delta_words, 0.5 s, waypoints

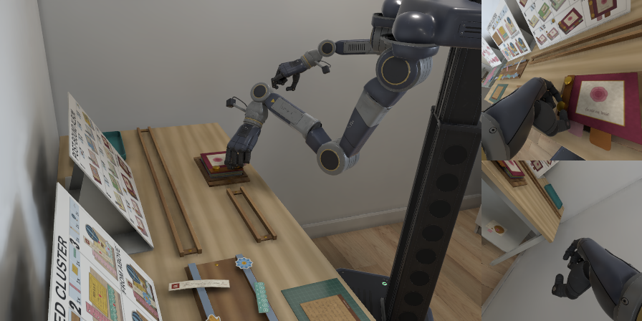R 182 498 1657, -28 93 24, -93 -20 -32, 20, tips 16 23 106, 17 72 107, 6 44 74, -10 40 66, -21 39 59. L 13 606 1175, -1 100 0, 53 0 85, 8, tips 17 -31 107, 18 -64 108, 7 -44 74, -10 -41 66, -21 -39 59. Base. Camera 639, 2 44 90, 100 -4 0

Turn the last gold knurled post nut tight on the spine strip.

R up 1 near 1 tipaway 0 close 1t500500500i500500500m500500500r500500500l500499500 L left 1 near 2 cw 26 close 8t501493495i501510496m500500497r500500497l500499498 B500500500
